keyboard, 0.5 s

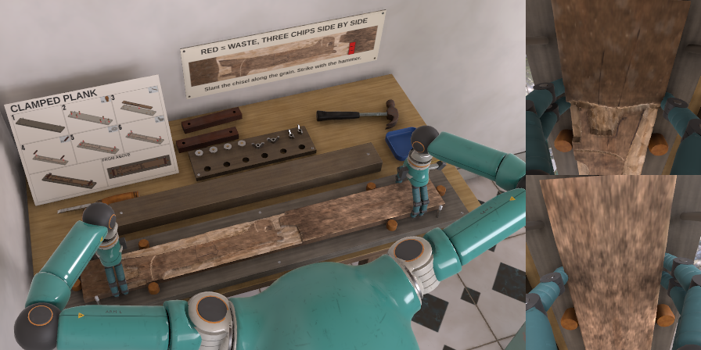R 415 1355 1054, 0 100 0, 30 0 -95, 101, tips 0 -59 146, 12 58 147, -12 59 147. L -367 1356 806, 0 100 -1, -30 1 95, 100, tips 0 61 146, 12 -57 147, -12 -57 147. Base. Camera 1376, 0 77 64, 100 0 0

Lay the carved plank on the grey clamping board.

R> a1 f2 z6 thumb 0 -38 2 index 0 31 0 middle 0 32 0 L> f2 z7 thumb 0 41 2 index 0 -32 0 middle 0 -33 1
